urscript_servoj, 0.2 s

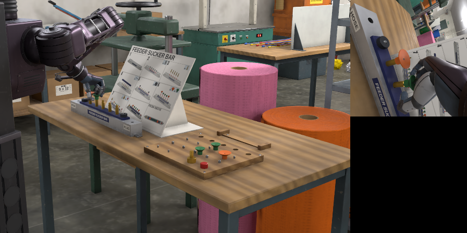R joints 101 -3 -126 95 60 -80 101, 508 29 79, 5 -39 -92, 100 -1 6, 25, tips 13 13 91, 13 65 91, 6 36 61, -8 33 54, -17 32 49. Torso joints 639. Base. Camera -1039 -1154 550, 85 46 -27, 48 -88 0
servoj([1.7711, -0.0438, -2.2017, 1.6621, 1.0485, -1.4046, 1.7610])
rq_move(175)
set_thumb([0.013, 0.013, 0.091])
set_index([0.013, 0.065, 0.091])
set_middle([0.006, 0.036, 0.061])
set_ring([-0.008, 0.033, 0.054])
set_little([-0.017, 0.032, 0.049])
set_torso([0.639])
set_base([0.000, 0.000, 0.0000])

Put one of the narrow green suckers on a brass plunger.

servoj([1.8149, -0.0093, -2.1931, 1.7057, 1.0685, -1.3589, 1.7810])
rq_move(130)
set_thumb([0.013, 0.003, 0.098])
set_index([0.012, 0.076, 0.099])
set_middle([0.005, 0.036, 0.064])
set_ring([-0.008, 0.033, 0.055])
set_base([0.000, 0.000, -0.0002])
